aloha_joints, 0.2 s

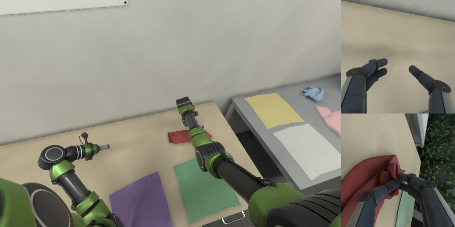R joints -15 35 53 -11 -102 142, 554 -193 826, -53 -67 -52, -33 -41 85, 0, tips 0 -5 141, 12 8 144, -12 8 144. L joints 45 -7 125 58 -111 76, 419 371 900, 46 0 -89, 23 -97 12, 45, tips 0 32 146, 12 -31 147, -12 -31 146. Torso joints 599. Base. Head 0 52. Camera 109 1 1598, 62 0 -78, 0 -100 0
[0.786, -0.130, 2.187, 1.015, -1.941, 1.322, 0.36, 0.000, 0.032, 0.146, 0.012, -0.031, 0.147, -0.012, -0.031, 0.146, -0.253, 0.610, 0.920, -0.197, -1.785, 2.484, 0.00, 0.000, -0.005, 0.141, 0.012, 0.008, 0.144, -0.012, 0.008, 0.144, 0.599, 0.000, 0.000, 0.000, 0.001, 0.900]

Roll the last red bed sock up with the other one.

[0.786, -0.130, 2.187, 1.015, -1.941, 1.322, 0.36, 0.000, 0.031, 0.146, 0.012, -0.030, 0.147, -0.012, -0.030, 0.146, -0.259, 0.638, 0.866, -0.202, -1.772, 2.493, 0.00, 0.000, 0.006, 0.135, 0.012, -0.003, 0.139, -0.012, -0.003, 0.139, 0.599, 0.000, 0.000, 0.000, 0.004, 0.901]
